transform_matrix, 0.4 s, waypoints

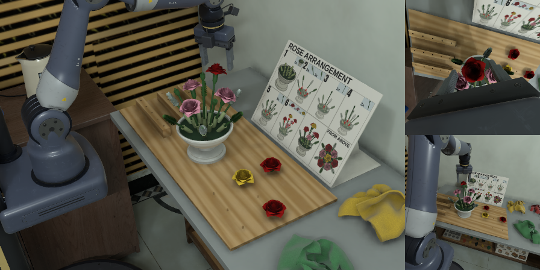R 582 -3 1105, 8 3 -100, 51 -86 2, 76. Base. Camera -77 -1223 1841, 35 73 -58, 88 -47 -6
matrix: 0.858 0.507 0.082 0.582 0.506 -0.862 0.030 -0.003 0.086 0.016 -0.996 1.105; gripper: 0.076
base: 0.000 0.000 0.000

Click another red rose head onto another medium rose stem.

matrix: 0.855 0.511 0.083 0.627 0.510 -0.859 0.039 -0.036 0.091 0.009 -0.996 1.155
base: 0.000 0.000 -0.001
